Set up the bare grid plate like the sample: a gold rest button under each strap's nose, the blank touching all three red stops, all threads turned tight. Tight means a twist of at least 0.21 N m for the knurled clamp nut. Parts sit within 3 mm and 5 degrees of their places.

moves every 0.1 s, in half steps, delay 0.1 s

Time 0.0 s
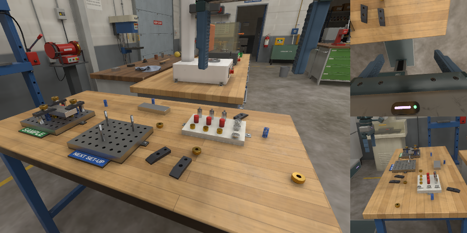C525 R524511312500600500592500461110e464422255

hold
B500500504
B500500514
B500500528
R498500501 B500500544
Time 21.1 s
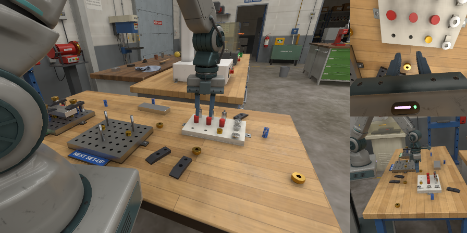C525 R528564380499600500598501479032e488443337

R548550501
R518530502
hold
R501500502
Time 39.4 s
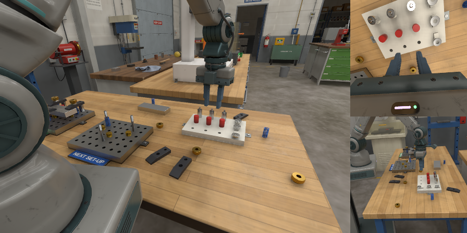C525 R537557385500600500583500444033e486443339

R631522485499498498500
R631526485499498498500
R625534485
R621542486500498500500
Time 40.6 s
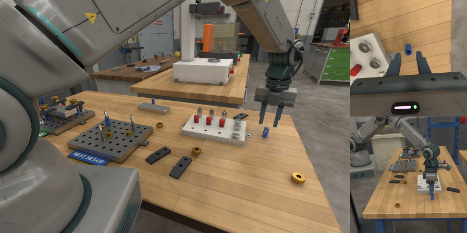C525 R578572381500600500584500446033e513469341

R501536502
R501544502
R501534502
R498518501
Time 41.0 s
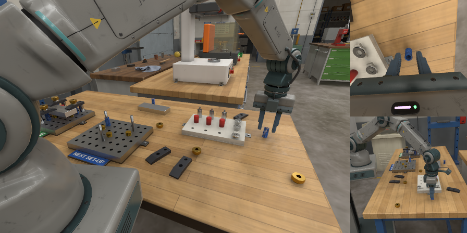C525 R578579381500600500584500446033e515473342

R500506500
hold
R500500500500500500467
hold
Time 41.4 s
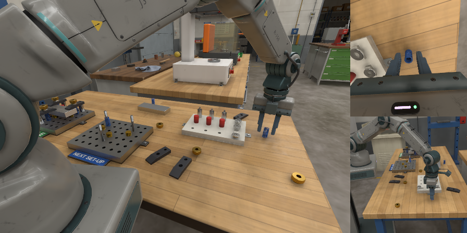C525 R578580381500600500584500446033e515474343

hold
hold
R500498500
R497484499
R491464499
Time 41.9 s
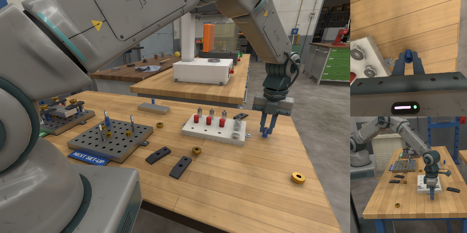C525 R578580381500600500584500446016e515473342

R468442501
R441430503
R414434505
R398444502
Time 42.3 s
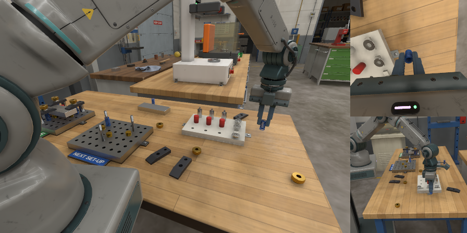C525 R571568382500600501584500446016e506460341

R388456504
R384462505
R383468506
R383472506
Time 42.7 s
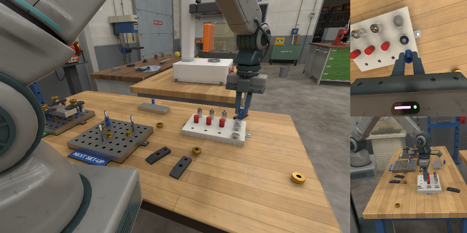C525 R548559382500600500584500446016e491446338

R383476506
R381480507
R381482507
R380484505
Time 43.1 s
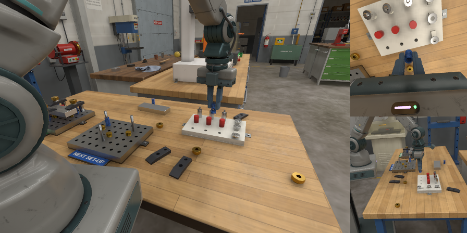C525 R525555383500600500584500446016e477436335

R380486505
R380490505
R380492505
R380494505
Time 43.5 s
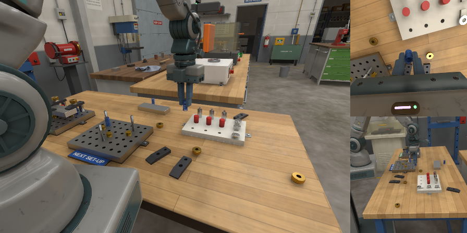C525 R501552384500600500584500446016e465431331

R380496505
R380498505
R380502505
R386508504
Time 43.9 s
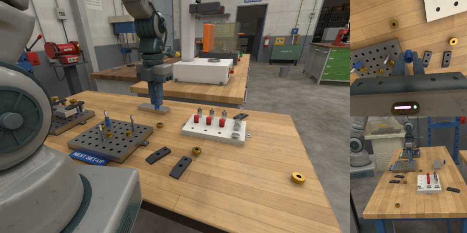C525 R477552385500600500584500446016e455428328

R408516505
R437520502
R469516503
hold
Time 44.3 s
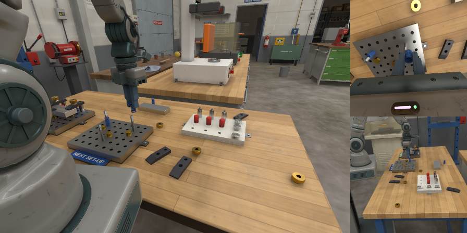C525 R460555385500600500584500446016e450428330

R498500501
hold
hold
R500506500
R501514502
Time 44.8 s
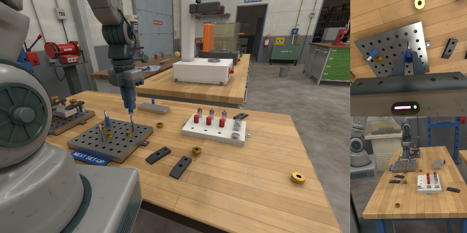C525 R460555385500600500584500446016e450428330

R499520503
R499524503
R500536500
R500550500
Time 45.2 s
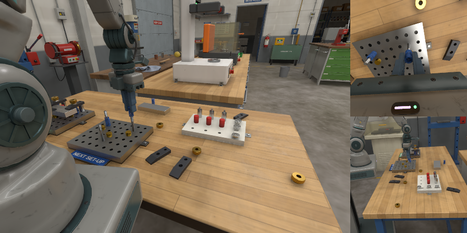C525 R460559386500600500584500446016e451430335

R500556500
R500554500
R500542500
R500530500
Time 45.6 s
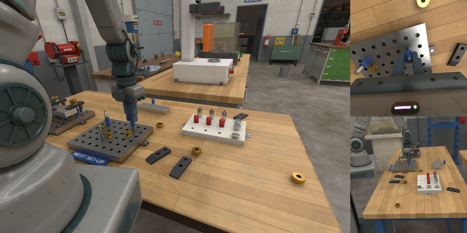C525 R460570386500600500584500446016e452435343

R500518500
R500512500
hold
hold
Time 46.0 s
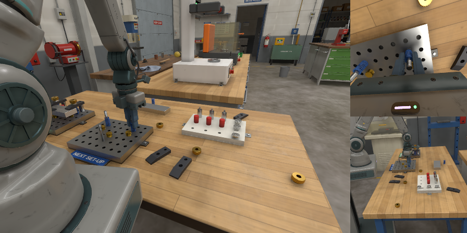C525 R460573386500600500584500446016e452437345

R501502502500500500510
hold
hold
hold
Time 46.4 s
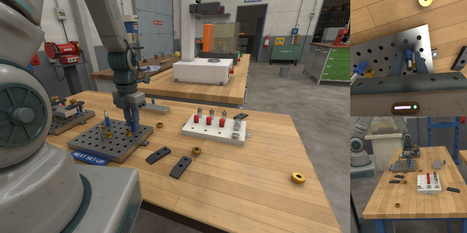C525 R460574386500600500584500446026e452437345

R500496500
R500480500
R499456498
R501420497
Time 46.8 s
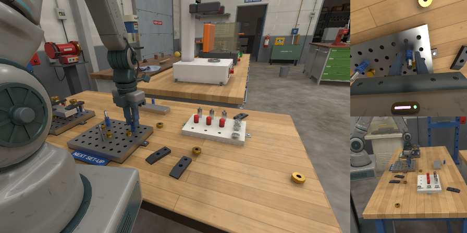C525 R460570386500600500584500446026e452435342

R502398506
R506410549500498500500
R510442595500496500503
R514476627498494501500
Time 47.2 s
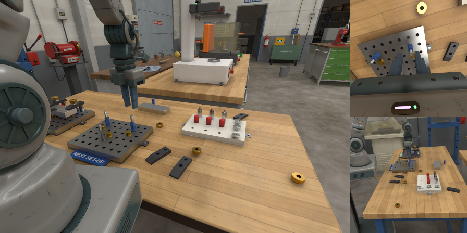C525 R461553394500600500585500447027e451430334

R515494636500494500503
R515504636500492500500
R515510637500492500503
R517518637500490500500
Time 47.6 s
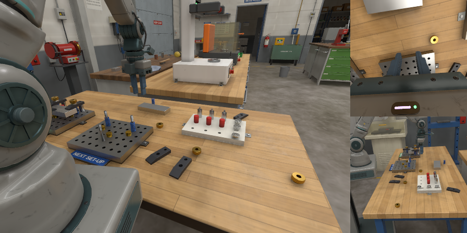C525 R463553421500600499588500452033e453442352

R517522635502490499500
R516530633502490499500
R515538631502492499500
R514552623502492499500
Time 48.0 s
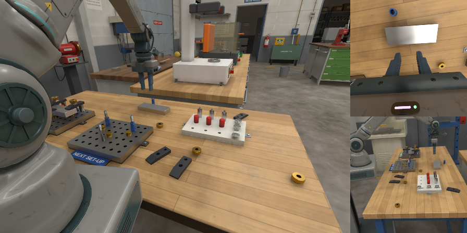C525 R466558448500600499591500458033e455461370

R514562610502492499500
R510564577502494499500
R506558545502496499500
R502534516
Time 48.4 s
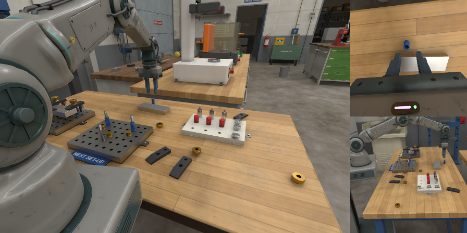C525 R468570464500600499592499461033e457485381

hold
R501500502
hold
hold
R498520501
